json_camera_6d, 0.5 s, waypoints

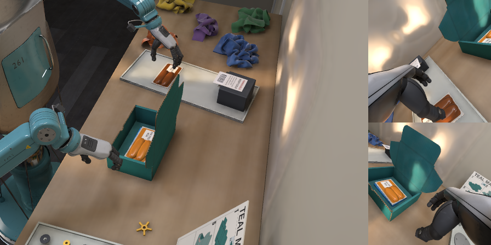R -231 110 1091, -5 53 85, 99 11 -1, 59, tips 15 9 124, 21 84 126, 4 84 125. L -74 -231 1476, -9 72 68, -91 -34 24, 72, tips 15 -3 125, 21 -90 125, 4 -90 125. Base. Camera 1883, 7 -69 -72
{"right": {"position": [-0.231, 0.110, 1.091], "rotation": [0.099, -0.844, 0.528, 0.994, 0.108, -0.013], "gripper": 0.059, "thumb": [0.015, 0.009, 0.124], "index": [0.021, 0.084, 0.126], "middle": [0.004, 0.084, 0.125]}, "left": {"position": [-0.074, -0.231, 1.476], "rotation": [-0.401, 0.602, -0.690, -0.911, -0.337, 0.235], "gripper": 0.072, "thumb": [0.015, -0.003, 0.125], "index": [0.021, -0.090, 0.125], "middle": [0.004, -0.090, 0.125]}, "base": [0.000, 0.000, 0.000]}

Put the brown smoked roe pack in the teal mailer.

{"right": {"position": [-0.231, 0.110, 1.092], "rotation": [0.099, -0.843, 0.529, 0.994, 0.109, -0.012], "gripper": 0.060, "thumb": [0.016, 0.009, 0.124], "index": [0.021, 0.084, 0.126], "middle": [0.004, 0.084, 0.125]}, "left": {"position": [-0.072, -0.211, 1.533], "rotation": [-0.401, 0.602, -0.690, -0.911, -0.338, 0.235], "gripper": 0.072, "thumb": [0.015, -0.003, 0.125], "index": [0.021, -0.090, 0.125], "middle": [0.004, -0.090, 0.126]}, "base": [-0.001, 0.000, 0.000]}
